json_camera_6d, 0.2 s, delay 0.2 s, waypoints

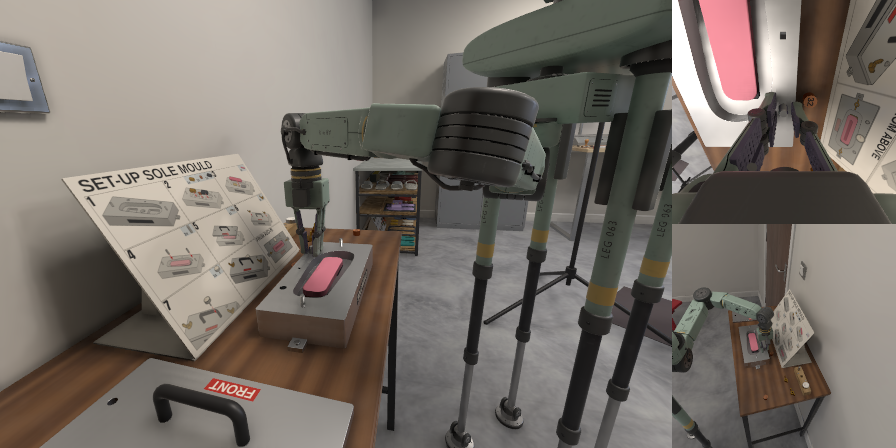R -56 48 671, 4 96 29, -97 -4 25, 19. Base. Camera 1109, -4 -96 -29
{"arm": {"position": [-0.056, 0.048, 0.671], "rotation": [-0.248, 0.293, -0.923, -0.968, -0.036, 0.248], "gripper": 0.019}, "base": [0.000, 0.000, 0.000]}

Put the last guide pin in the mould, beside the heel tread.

{"arm": {"position": [-0.060, 0.001, 0.673], "rotation": [-0.331, 0.289, -0.898, -0.943, -0.062, 0.327], "gripper": 0.019}, "base": [0.000, 0.000, 0.000]}
